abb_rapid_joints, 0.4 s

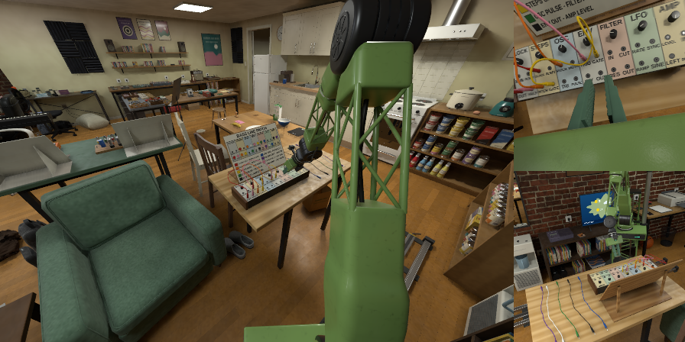R joints 6 29 121 79 21 -115, 813 5 939, 45 30 -84, 57 -82 1, 18. Torso joints 554. Base. Head -2 35. Camera 28 192 1493, 82 -3 -57, -3 -100 0
MoveAbsJ [6.0,28.9,120.7,79.4,20.7,-114.5], vmax, fine, tool0;
g_MoveTo 18.0;
Set_torso [553.8];
Set_base [0.0,0.0,0.0];
Set_head [-1.9,34.7];

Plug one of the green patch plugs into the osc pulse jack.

MoveAbsJ [6.3,26.2,117.5,46.8,23.0,-83.2], vmax, fine, tool0;
Set_base [-0.1,-0.1,0.0];
Set_head [-2.0,34.7];
